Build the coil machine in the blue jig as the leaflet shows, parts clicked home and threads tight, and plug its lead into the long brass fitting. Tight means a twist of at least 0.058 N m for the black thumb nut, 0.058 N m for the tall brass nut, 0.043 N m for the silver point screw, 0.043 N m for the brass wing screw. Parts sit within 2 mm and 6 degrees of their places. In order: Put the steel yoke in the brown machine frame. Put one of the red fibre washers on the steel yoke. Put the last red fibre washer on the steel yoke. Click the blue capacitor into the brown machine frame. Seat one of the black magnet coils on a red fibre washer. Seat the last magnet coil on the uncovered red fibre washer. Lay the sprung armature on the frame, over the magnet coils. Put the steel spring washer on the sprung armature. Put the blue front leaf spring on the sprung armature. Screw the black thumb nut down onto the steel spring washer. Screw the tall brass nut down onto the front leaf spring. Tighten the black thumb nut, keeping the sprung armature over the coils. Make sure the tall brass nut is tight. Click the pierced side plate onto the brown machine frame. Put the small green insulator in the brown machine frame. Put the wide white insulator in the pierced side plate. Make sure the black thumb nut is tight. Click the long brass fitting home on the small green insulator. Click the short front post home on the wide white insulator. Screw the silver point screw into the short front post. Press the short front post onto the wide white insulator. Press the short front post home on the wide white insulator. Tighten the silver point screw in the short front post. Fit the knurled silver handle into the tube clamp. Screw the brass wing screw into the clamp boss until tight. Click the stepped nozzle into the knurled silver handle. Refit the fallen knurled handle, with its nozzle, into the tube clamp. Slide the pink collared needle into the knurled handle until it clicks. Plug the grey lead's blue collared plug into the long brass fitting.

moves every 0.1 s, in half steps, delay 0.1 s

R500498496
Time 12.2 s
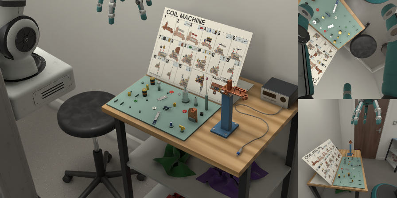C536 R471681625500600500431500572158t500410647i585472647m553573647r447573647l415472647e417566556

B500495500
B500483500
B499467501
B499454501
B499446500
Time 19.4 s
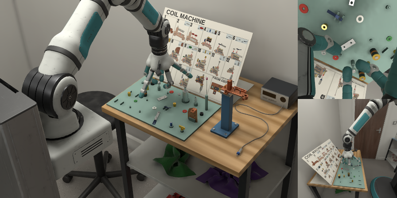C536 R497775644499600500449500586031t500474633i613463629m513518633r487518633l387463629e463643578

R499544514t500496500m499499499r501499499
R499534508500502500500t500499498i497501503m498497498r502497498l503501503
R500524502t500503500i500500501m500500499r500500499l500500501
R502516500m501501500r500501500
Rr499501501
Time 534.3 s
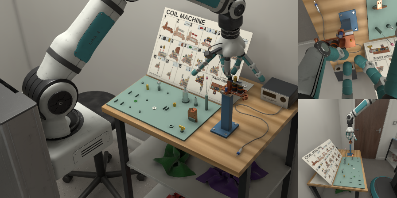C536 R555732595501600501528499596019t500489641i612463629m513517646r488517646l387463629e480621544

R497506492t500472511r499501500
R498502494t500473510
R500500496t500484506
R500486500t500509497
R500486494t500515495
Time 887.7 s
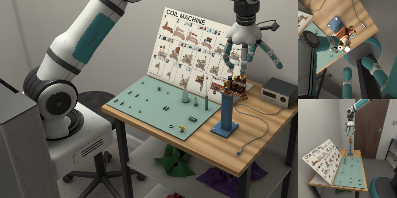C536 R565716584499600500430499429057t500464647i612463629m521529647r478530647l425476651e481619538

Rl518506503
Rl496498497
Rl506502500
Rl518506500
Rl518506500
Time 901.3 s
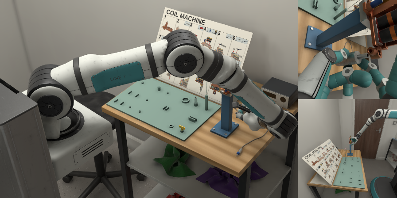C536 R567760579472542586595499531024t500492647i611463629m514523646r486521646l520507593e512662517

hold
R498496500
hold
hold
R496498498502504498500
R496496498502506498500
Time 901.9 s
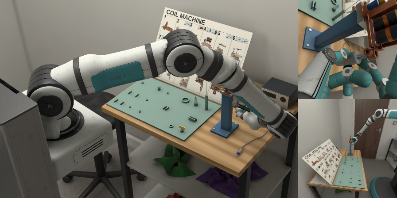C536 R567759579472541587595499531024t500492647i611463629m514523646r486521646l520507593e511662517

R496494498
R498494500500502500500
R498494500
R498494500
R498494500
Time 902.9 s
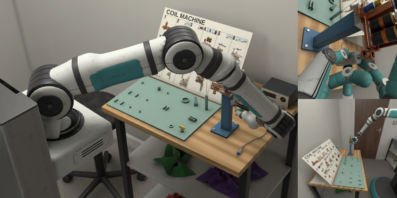C536 R567757579475540588596498528024t500492647i611463629m514523646r486521646l520507593e511659516

R498494500
R498492500
R498490500
R498490500
R498490500
R498490498
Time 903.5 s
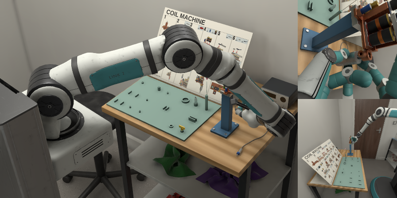C536 R567756579475540588596498528024t500492647i611463629m514523646r486521646l520507593e511658516

R498490498
R498488500
hold
hold
hold
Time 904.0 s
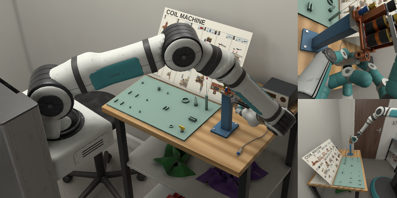C536 R567755579475541588596499528024t500492647i611463629m512523646r485521646l520507593e510657516

R498490498
R498488498
R498486498
hold
hold
R498490496
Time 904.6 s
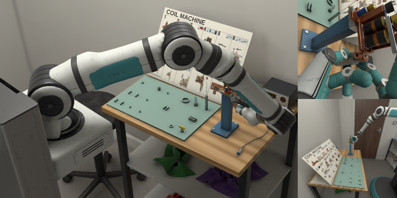C536 R567754580475541588596498528024t500493647i611463629m511523646r484521647l520507593e510657516

hold
hold
R498494498
R498498498
R498500498
R498502498
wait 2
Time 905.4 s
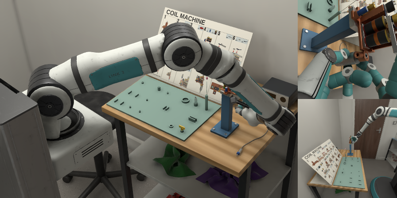C536 R567755579475541588596498528023t500493647i611463629m512523646r486521646l520507593e510657516

R498502498
R498504498
hold
hold
R498502500
hold
R498500500
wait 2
Rt500490500m504506499r496506499
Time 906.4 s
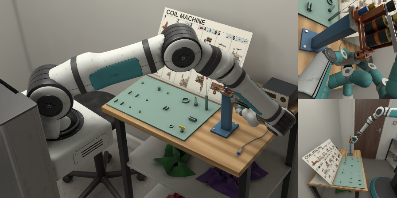C536 R567755579475540588596498528023t500492647i611463629m512523646r486521646l520507593e510658516

hold
Rt500490500m504506499r496506499
R496500498t500489499m506507500r494508500
Rt500494500m507506501r494507501
Rt500498500m505503501r495504501
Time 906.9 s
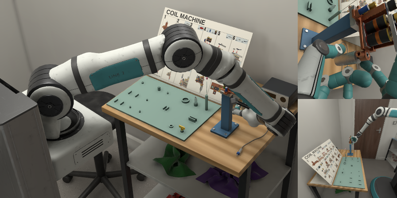C536 R567755579475540588596498528044t500479646i611463629m518530645r481529645l520507593e511658516

Rm503501501r498502501
Rr499500501
Rm501499501
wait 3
R499498490
R503500480
R508502467500502500500
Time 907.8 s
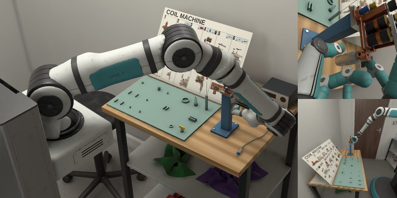C536 R567755578475541588596498528050t500479646i611463629m523531647r477532646l520507593e511658515

R507504457500508500500
R500500444500528500500
R494498436500546500500
R488494439500548500500
R487496451500540500500
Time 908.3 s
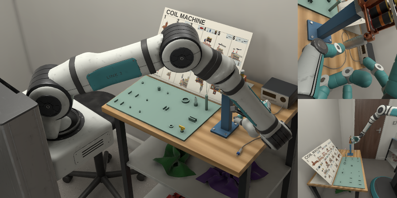C536 R569756565496540591600499505050t500479646i611463629m523531647r477531646l520507593e508649506

R492498472498524500500
R495498492
hold
hold
Rt500489500i499501502m496495499r504494500l489496525
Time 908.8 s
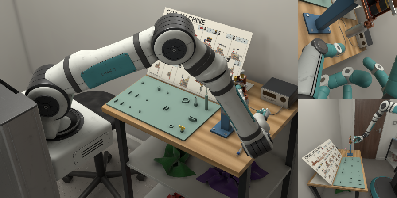C536 R568756560509541591600499490050t500479646i611463629m523531647r477531646l520507593e506645505

Rt500488500m498497500r502497500l438480558
Rt500485500i500500501m501501500r499501500l376460538
Rt500486500i501500499m504506500r496506500
Rt500487500m506509500r494509500
Rt500488500m507509500r493509500l472491484
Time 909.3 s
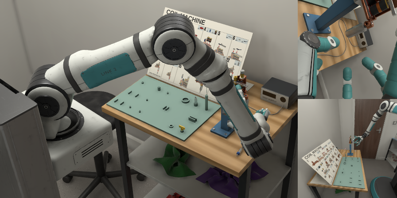C536 R568756560509541591600499490059t500463646i612464630m522531647r478531647l421475650e506645505

Rt500489500m507510500r493510500l489496492
Rt500489500m507509500r493510500l491497492
Rt500488500m507510500r493510500l493497494
Rt500488500m507510500r493510500
R496494498500502498500t500503500m498497500r502497500
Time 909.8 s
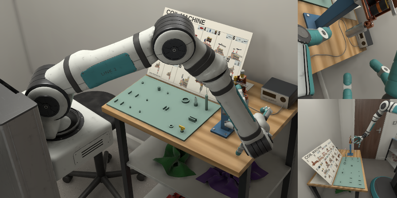C536 R568756560509541591600499490098t500442646i612464629m533546647r467546647l390464632e506645505

R484474495493508490500t500511500m494491500r506492500
R470450496483514481500t500512500r507490500
R454438507470516472500t500510500m494492500r506492500
R445440522462512466500t500509500m494493500r506492500l499500499
R442444530454508463500t500511500m494491500r506491500
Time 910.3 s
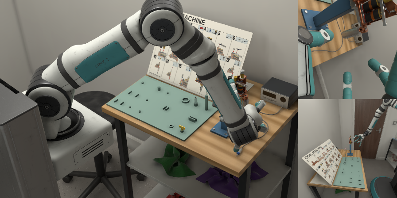C536 R563748559523549584597484483081t500452647i612464629m529539647r472539647l388463630e497629507

R442446536445502459500t500511500m493491500r507490500
R440448538439496460500t500511500m493490500r507490500
R444452536438490466500t500511500m493490500r507490500
R450456533440486472500t500511500m493490500r507490500
R463468524457488481500t500511500m493490499r507490499
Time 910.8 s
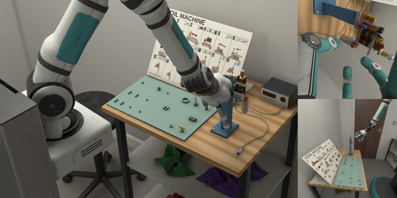C536 R549735568545572553585447501048t500469647i612464629m519526647r481526647l389464631e468604520

R477482514475492492500t500504498i500500501m497495498r503496498
R488490507486494497500t500501500m499499500r501499500
R490490507488496499500t500502500m498498500r501498500
R488490507488496499500m498497501r502497501
R488490507490496499500t500503500m499498500r502498500
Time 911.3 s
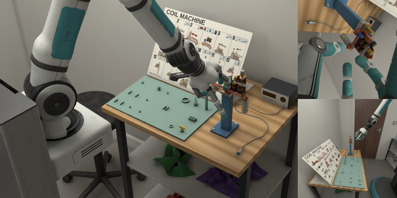C536 R542730572548580536578442523029t500478646i613464629m513518647r487518647l389464631e456599523

R488490507490496499500t500512494i498500502m493490494r507491494l500500499
R490490505490496499500t500501501i500500499m499499500r501499500l498499498
R492490505488496497500t500505498i499500500m496495498r503495498l499500499
R492490505488496497500t500494503i501500499m503504503r497504503l497499497
R488490507490496499500t500497501i504499496m502503501r498502501l497499497
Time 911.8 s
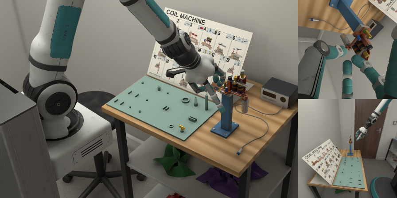C536 R540728574549582530576443531016t500484645i610464632m509513645r490513645l390464632e453598523

R486492507490496501500i504499496
R486492507490496501500
R488488507488494501500l497499497
R485482509484492505500i502499498
R477480516483490509500
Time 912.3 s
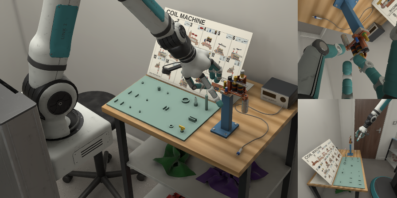C536 R537725576548585523574447541022t500481646i609465633m511516646r489515646l389464631e449596524

R473480518481490511500
R475480518481490509500i504499496
R475480518481490509500
R477480518483490511500
R467472524481484519500i502499498
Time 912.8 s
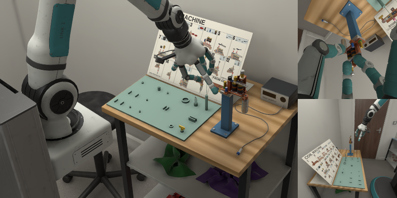C536 R530720581538592511574462556022t500481646i610465632m511516646r489515646l389464631e446596525

R448462535480476533500
R437458546481470543500
R441476546487472543500i504499496
R454496535492478537500
R475504518495488522500
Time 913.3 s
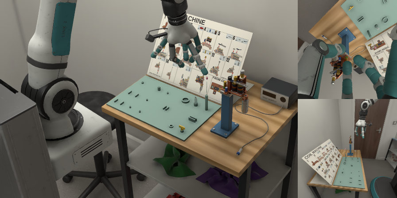C536 R516713592507600502566494575022t500481646i610464632m511516646r488515646l389464631e449598531

Ri503499498
hold
Ri503499497
Ri502499498
hold
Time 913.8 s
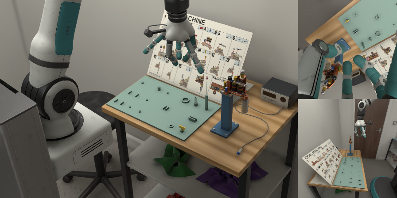C536 R513714593500600500563499577022t500481646i613463629m511516646r488515646l389464631e450599532

R502500496
R504500494
hold
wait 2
R500500498
R500506498e500508500
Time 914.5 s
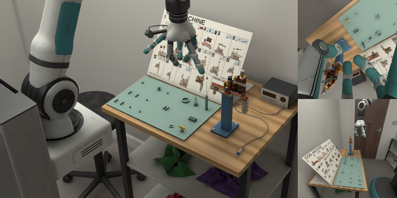C536 R514714593500600500563499577022t500481646i613463629m511516646r488515646l389464631e451599532

R500516496e500518500
R500524496e500526500
R500532498e500534500
R500540498e502542502
R500548498e502544502
